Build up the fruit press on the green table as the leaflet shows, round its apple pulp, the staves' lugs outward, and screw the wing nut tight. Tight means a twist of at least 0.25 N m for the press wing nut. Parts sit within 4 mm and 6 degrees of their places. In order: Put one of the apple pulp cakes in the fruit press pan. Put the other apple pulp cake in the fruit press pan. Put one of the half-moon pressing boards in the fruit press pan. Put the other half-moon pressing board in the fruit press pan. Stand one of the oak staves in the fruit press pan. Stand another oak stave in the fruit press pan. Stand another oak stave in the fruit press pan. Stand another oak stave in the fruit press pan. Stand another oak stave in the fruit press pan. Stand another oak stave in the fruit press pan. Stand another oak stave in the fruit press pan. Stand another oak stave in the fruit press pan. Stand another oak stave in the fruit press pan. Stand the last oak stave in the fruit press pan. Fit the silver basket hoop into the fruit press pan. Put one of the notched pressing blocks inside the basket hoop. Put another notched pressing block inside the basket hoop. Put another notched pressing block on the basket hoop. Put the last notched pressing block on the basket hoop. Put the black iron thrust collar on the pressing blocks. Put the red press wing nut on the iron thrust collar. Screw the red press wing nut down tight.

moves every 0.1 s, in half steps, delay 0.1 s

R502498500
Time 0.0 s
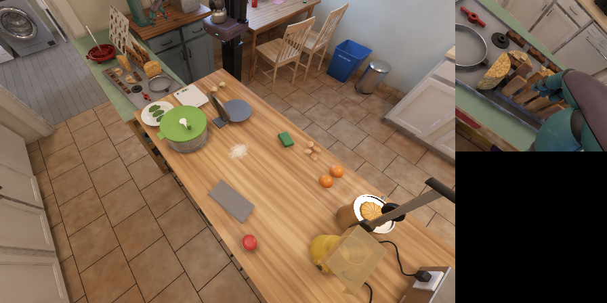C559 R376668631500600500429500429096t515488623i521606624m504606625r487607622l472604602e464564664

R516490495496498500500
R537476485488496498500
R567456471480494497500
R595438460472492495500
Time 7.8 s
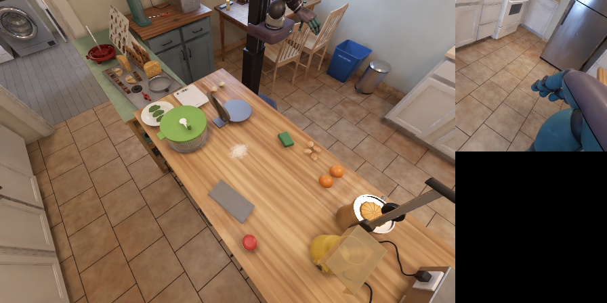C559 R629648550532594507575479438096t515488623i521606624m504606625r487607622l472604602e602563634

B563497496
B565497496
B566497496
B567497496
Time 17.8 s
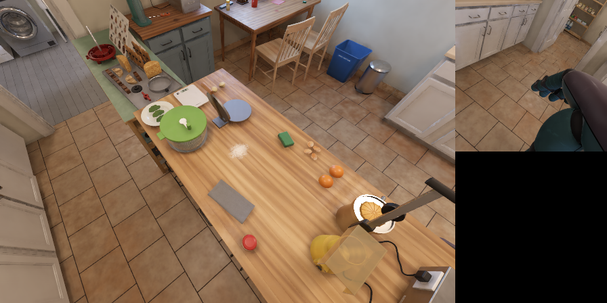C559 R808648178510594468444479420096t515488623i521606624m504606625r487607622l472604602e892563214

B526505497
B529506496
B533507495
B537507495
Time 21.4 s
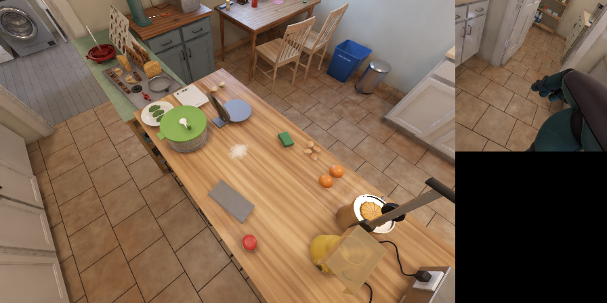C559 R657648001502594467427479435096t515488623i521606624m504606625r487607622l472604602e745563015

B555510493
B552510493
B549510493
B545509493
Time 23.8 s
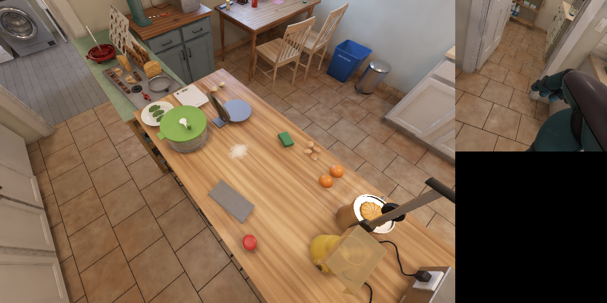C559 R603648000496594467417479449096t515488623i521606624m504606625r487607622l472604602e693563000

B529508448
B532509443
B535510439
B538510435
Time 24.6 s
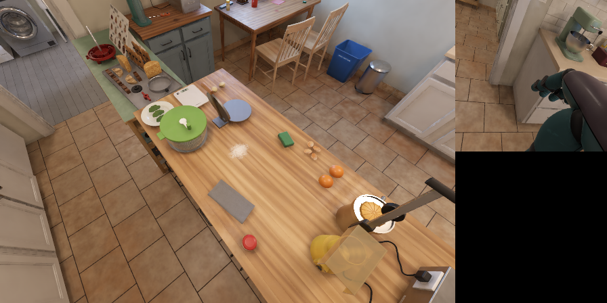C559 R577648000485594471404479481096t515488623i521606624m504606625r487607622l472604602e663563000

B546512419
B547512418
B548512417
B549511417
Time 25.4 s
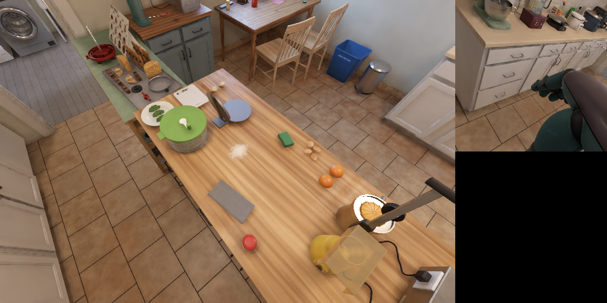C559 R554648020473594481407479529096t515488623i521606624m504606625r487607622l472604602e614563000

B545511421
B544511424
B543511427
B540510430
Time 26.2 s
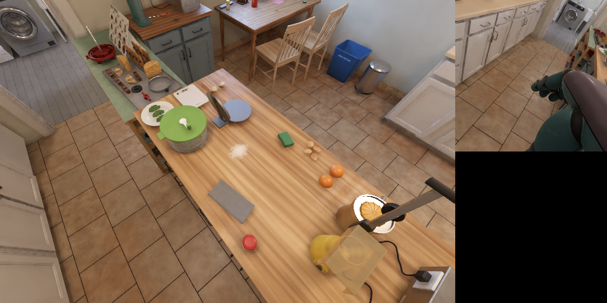C559 R552648060468594495429479567096t515488623i521606624m504606625r487607622l472604602e576563000

B527508453
B523507459
B520506465
B517505471
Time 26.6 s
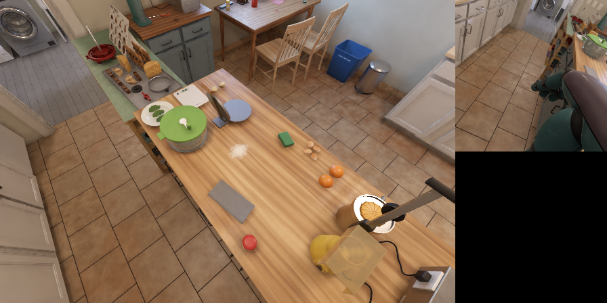C559 R555648074467594500441479578096t515488623i521606624m504606625r487607622l472604602e564563000

B513504477
B509503483
B506502489
hold
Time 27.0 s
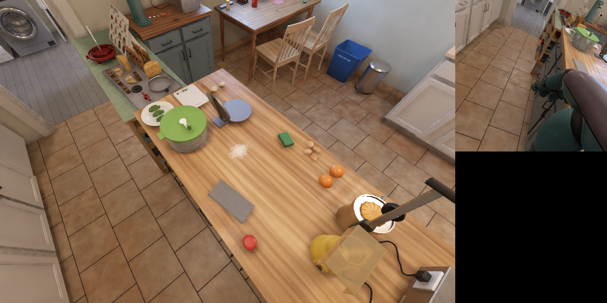C559 R557648079467594502446479581096t515488623i521606624m504606625r487607622l472604602e560563000

hold
hold
hold
hold
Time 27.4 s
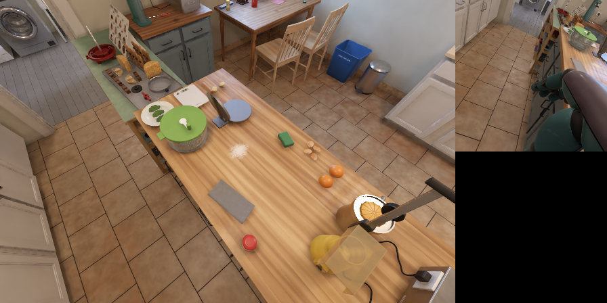C559 R557648079467594503446479582096t515488623i521606624m504606625r487607622l472604602e560563000

hold
B502500500
B505501500
B508502499
B511503499
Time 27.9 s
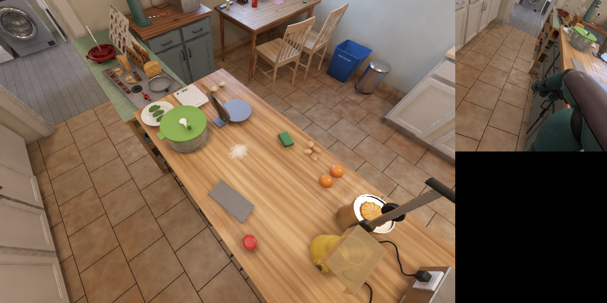C559 R557648080467594503446479582096t515488623i521606624m504606625r487607622l472604602e560563000

B515504499
B519505498
B522506498
B524506498
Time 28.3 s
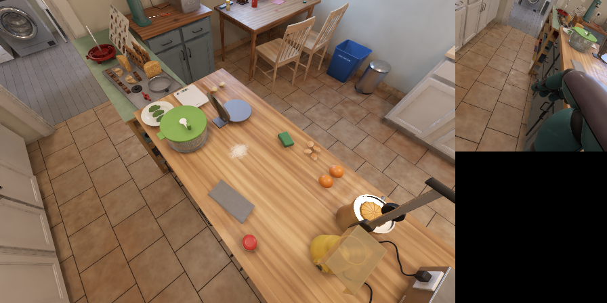C559 R553648085467594503446479582096t515488623i521606624m504606625r487607622l472604602e555563000

B527507498
B531508497
B534509497
B537509497
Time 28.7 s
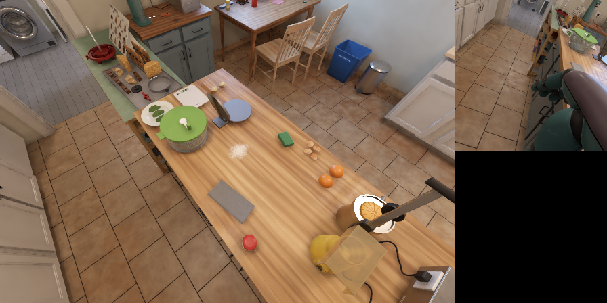C559 R545648094467594503447479582096t515488623i521606624m504606625r487607622l472604602e547563002

B539510496
B542511496
B545512496
B548512496
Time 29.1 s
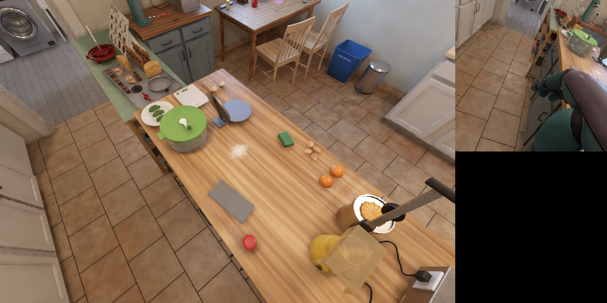C559 R534648107467594503448479583096t515488623i521606624m504606625r487607622l472604602e535563016

B550513496
B552513495
B555514495
B557515495
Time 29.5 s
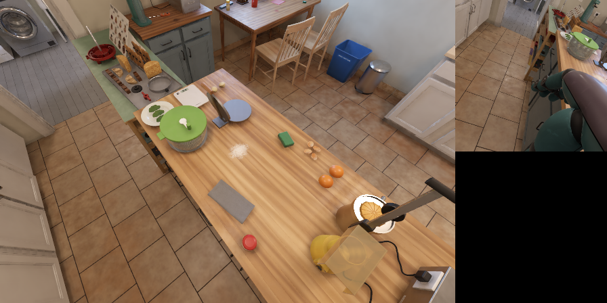C559 R519648127467594504449479584096t515488623i521606624m504606625r487607622l472604602e516563038

B559515495
B561515494
B563516494
B564517495
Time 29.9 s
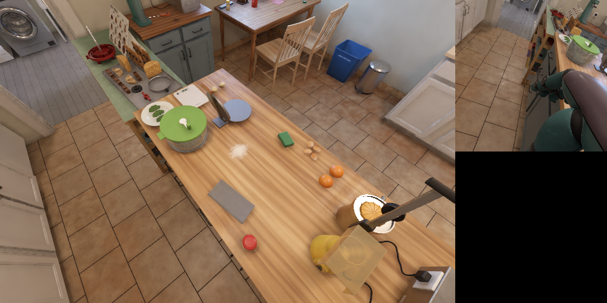C559 R505648146467594504450479584096t515488623i521606624m504606625r487607622l472604602e503563054

B566517495
B567517494
B568517494
B570517494
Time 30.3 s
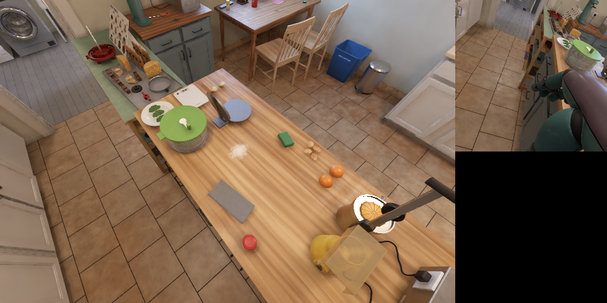C559 R487648169467594505452479585096t515488623i521606624m504606625r487607622l472604602e484563077

B571518493
B571518493
B572518494
B573519494
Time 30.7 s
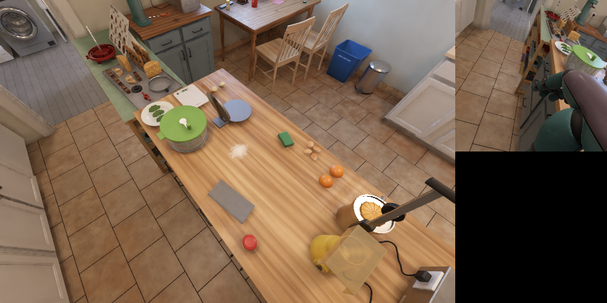C559 R469648195468594505454479586096t515488623i521606624m504606625r487607622l472604602e464563103

B573519494
B573518493
B573518493
B573519494
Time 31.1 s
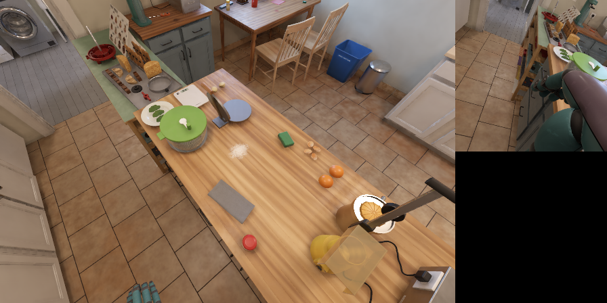C559 R451648221468594506455479587096t515488623i521606624m504606625r487607622l472604602e444563130

B573519494
B572518494
B571518493
B571518493
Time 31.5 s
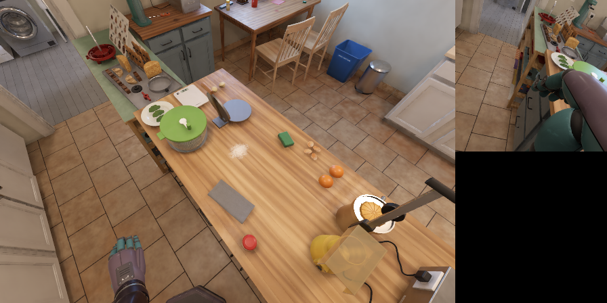C559 R433648249468594507457479588096t515488623i521606624m504606625r487607622l472604602e424563157

B571518494
B569518494
B568517494
B567517494
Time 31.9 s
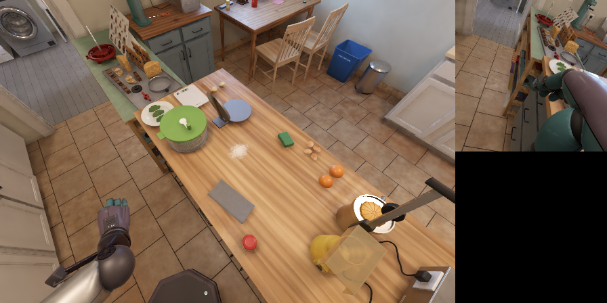C559 R414648279468594507459479589096t515488623i521606624m504606625r487607622l472604602e402563190

B565517494
B563516494
B562515495
B560515495
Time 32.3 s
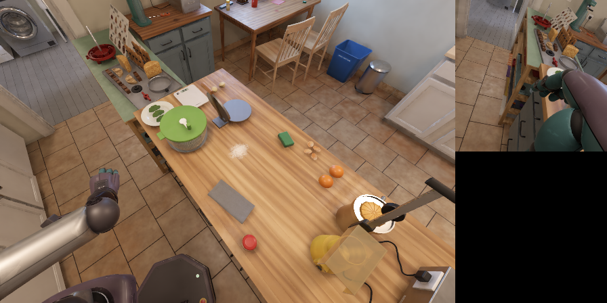C559 R400648303468594508460479589096t515488623i521606624m504606625r487607622l472604602e386563215

B558515495
B556515495
B554514495
B551513496
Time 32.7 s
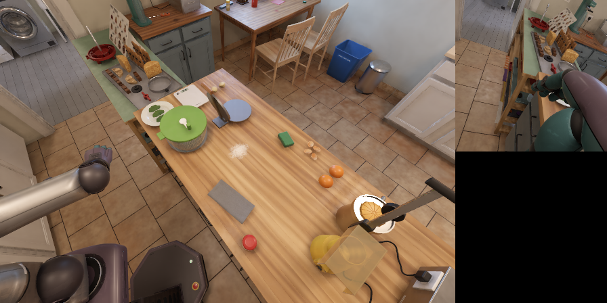C559 R388648323468594508462479590096t515488623i521606624m504606625r487607622l472604602e375563232

B549512496
B547512496
B544511496
B541511496
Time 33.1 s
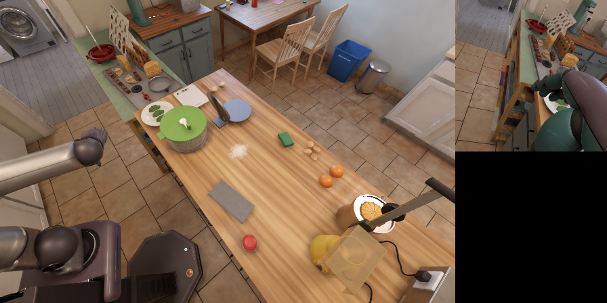C559 R378648342468594509463479590096t515488623i521606624m504606625r487607622l472604602e363563251

B538510496
B535509497
B532508498
B529508498
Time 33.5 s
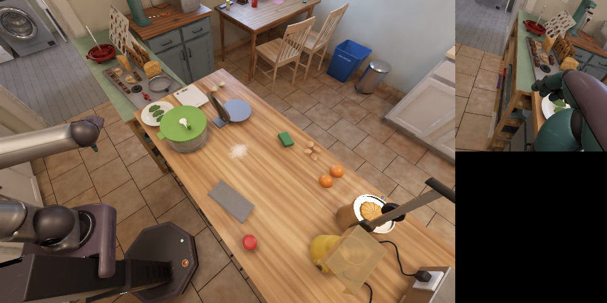C559 R369648357468594509464479591096t515488623i521606624m504606625r487607622l472604602e354563267

B526507497
B523506497
B520505498
B517504499
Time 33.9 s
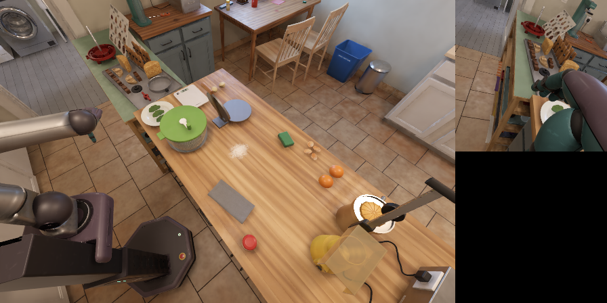C559 R363648369469594509465479591096t515488623i521606624m504606625r487607622l472604602e346563279

B513503499
B510502499
B507502500
hold
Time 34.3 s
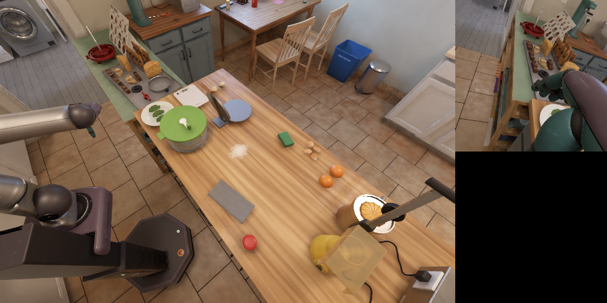C559 R361648373469594509465479591096t515488623i521606624m504606625r487607622l472604602e345563283

B501501499
B502503497
B504506496
B507510494
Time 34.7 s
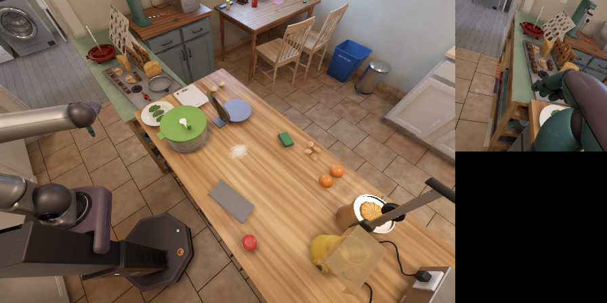C559 R361648374468594510465479591096t515488623i521606624m504606625r487607622l472604602e343563284

B509513492
B511516490
B513519488
B515523486
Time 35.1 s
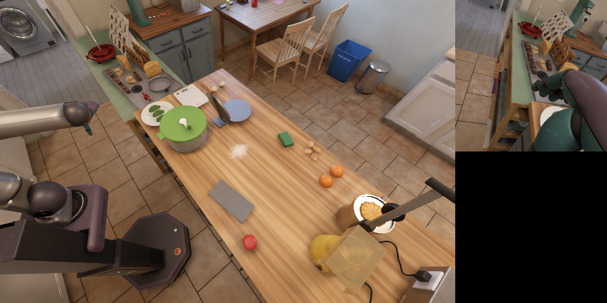C559 R357648376469594510467479592096t515488623i521606624m504606625r487607622l472604602e337563286

B517525484
B519528483
B522531481
B524533479
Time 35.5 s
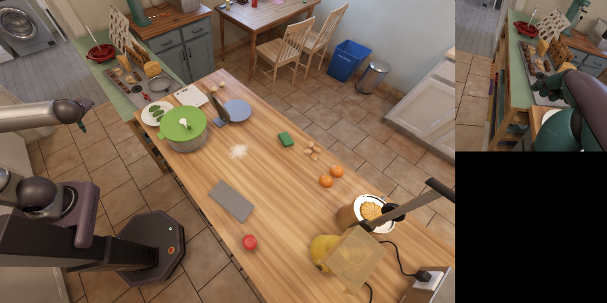C559 R349648380469594512472479594096t515488623i521606624m504606625r487607622l472604602e325563292

B525536477
B526538475
B528541474
B531543473
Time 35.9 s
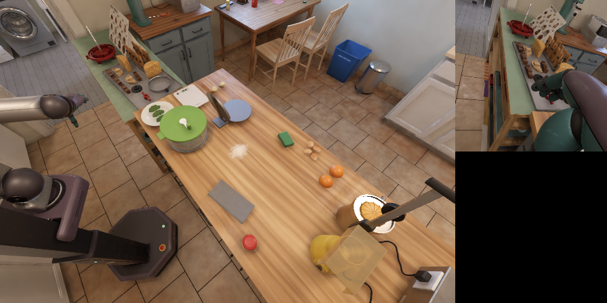C559 R338648388470594514478479595096t515488623i521606624m504606625r487607622l472604602e309563301

B532545471
B534547470
B535550468
B536551467
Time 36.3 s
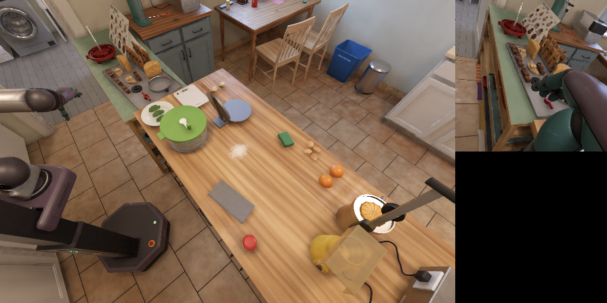C559 R325648398471594517487479597096t515488623i521606624m504606625r487607622l472604602e288563314

B537553466
B539554466
B540555465
B541556464
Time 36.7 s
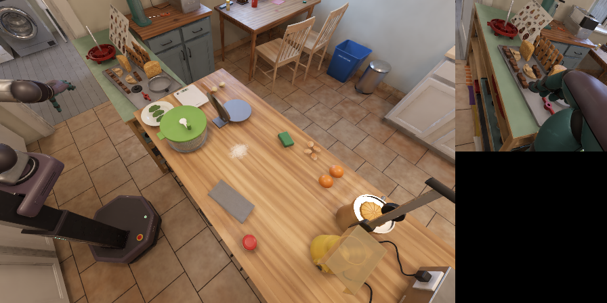C559 R310648413474594520498479598096t515488623i521606624m504606625r487607622l472604602e260563337

B541558463
B542559462
B543559461
B543560461
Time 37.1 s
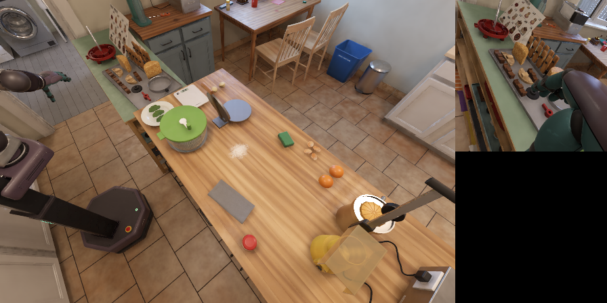C559 R296648429476594523510479597096t515488623i521606624m504606625r487607622l472604602e238563360

B543561462
B544561461
B544561461
B544560461
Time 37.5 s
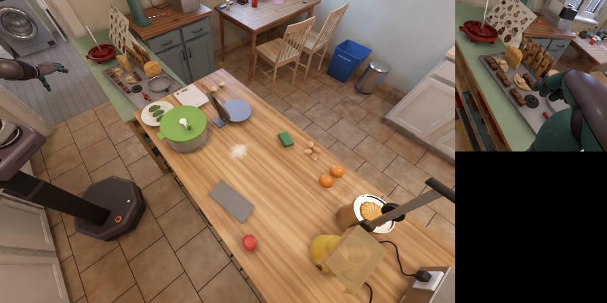C559 R286648446479594525520479596096t515488623i521606624m504606625r487607622l472604602e223563379

B544560461
B543560461
B543560462
B542559462
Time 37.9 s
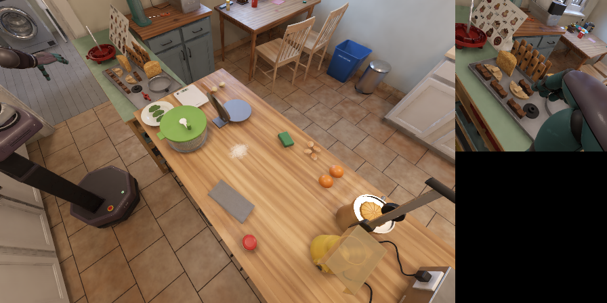C559 R275648468482594528533479592096t515488623i521606624m504606625r487607622l472604602e202563414

B542558463
B541557463
B540556464
B539555465
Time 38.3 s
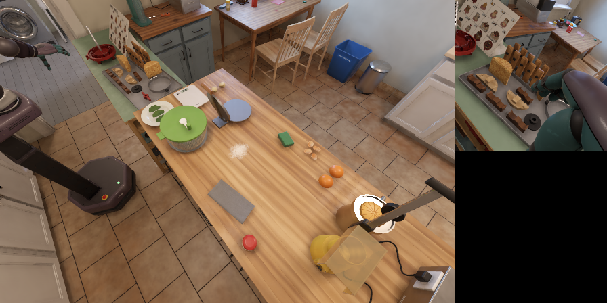C559 R269648486485594529542479588096t515488623i521606624m504606625r487607622l472604602e192563436

B538554466
B537552467
B536550468
B534548469
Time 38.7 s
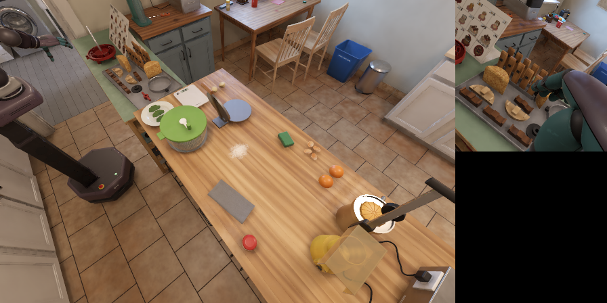C559 R264648505488594531551479584096t515488623i521606624m504606625r487607622l472604602e183563463

B532546470
B531544472
B530542474
B528539475
